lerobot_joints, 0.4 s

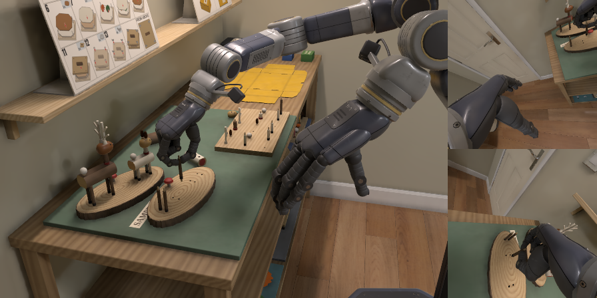R joints 7 75 -82 62 58 -51 24, 625 78 109, 6 4 -100, 81 58 7, 0, tips 18 37 105, 19 55 108, 6 46 63, -10 42 56, -22 42 51. L joints 85 57 -47 123 60 -106 19, 374 381 233, 0 0 -100, -99 -17 0, 96, tips 15 12 123, 21 -106 124, 4 -106 125, -13 -107 122, -28 -104 102. Torso joints 561. Base. Camera 475 897 565, 5 -89 -45, -100 -4 -3
{"right_j1.pos": 6.9, "right_j2.pos": 75.5, "right_j3.pos": -82.1, "right_j4.pos": 61.9, "right_j5.pos": 58.0, "right_j6.pos": -51.1, "right_j7.pos": 23.8, "right_grip.pos": 0, "right_thumb_x.pos": 17.8, "right_thumb_y.pos": 36.9, "right_thumb_z.pos": 105.4, "right_index_x.pos": 19.1, "right_index_y.pos": 54.6, "right_index_z.pos": 107.6, "right_middle_x.pos": 6.2, "right_middle_y.pos": 45.5, "right_middle_z.pos": 62.9, "right_ring_x.pos": -10.0, "right_ring_y.pos": 42.4, "right_ring_z.pos": 56.0, "right_little_x.pos": -22.0, "right_little_y.pos": 42.1, "right_little_z.pos": 50.8, "left_j1.pos": 85.1, "left_j2.pos": 57.1, "left_j3.pos": -47.5, "left_j4.pos": 123.3, "left_j5.pos": 59.7, "left_j6.pos": -106.3, "left_j7.pos": 18.6, "left_grip.pos": 100, "left_thumb_x.pos": 15.1, "left_thumb_y.pos": 12.0, "left_thumb_z.pos": 123.1, "left_index_x.pos": 21.1, "left_index_y.pos": -105.7, "left_index_z.pos": 124.2, "left_middle_x.pos": 4.0, "left_middle_y.pos": -106.2, "left_middle_z.pos": 125.3, "left_ring_x.pos": -12.5, "left_ring_y.pos": -106.9, "left_ring_z.pos": 121.6, "left_little_x.pos": -28.1, "left_little_y.pos": -104.4, "left_little_z.pos": 102.2, "t1.pos": 560.9, "forward.pos": 0.0, "left.pos": 0.0, "turn_left.pos": 0.0}

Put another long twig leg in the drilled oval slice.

{"right_j1.pos": 3.9, "right_j2.pos": 73.2, "right_j3.pos": -83.8, "right_j4.pos": 56.5, "right_j5.pos": 57.2, "right_j6.pos": -46.4, "right_j7.pos": 23.3, "right_grip.pos": 0, "right_thumb_x.pos": 18.1, "right_thumb_y.pos": 40.4, "right_thumb_z.pos": 103.8, "right_index_x.pos": 19.7, "right_index_y.pos": 50.9, "right_index_z.pos": 105.7, "right_middle_x.pos": 6.2, "right_middle_y.pos": 45.1, "right_middle_z.pos": 63.2, "right_ring_x.pos": -10.5, "right_ring_y.pos": 41.8, "right_ring_z.pos": 56.5, "right_little_x.pos": -21.5, "right_little_y.pos": 41.7, "right_little_z.pos": 50.8, "left_j1.pos": 85.1, "left_j2.pos": 57.2, "left_j3.pos": -47.4, "left_j4.pos": 123.3, "left_j5.pos": 59.8, "left_j6.pos": -106.3, "left_j7.pos": 18.7, "left_grip.pos": 100, "left_thumb_x.pos": 15.1, "left_thumb_y.pos": 12.0, "left_thumb_z.pos": 123.1, "left_index_x.pos": 21.1, "left_index_y.pos": -105.7, "left_index_z.pos": 124.2, "left_middle_x.pos": 4.0, "left_middle_y.pos": -106.2, "left_middle_z.pos": 125.3, "left_ring_x.pos": -12.5, "left_ring_y.pos": -106.9, "left_ring_z.pos": 121.6, "left_little_x.pos": -28.1, "left_little_y.pos": -104.4, "left_little_z.pos": 102.2, "t1.pos": 560.8, "forward.pos": 0.0, "left.pos": 0.2, "turn_left.pos": 0.0}
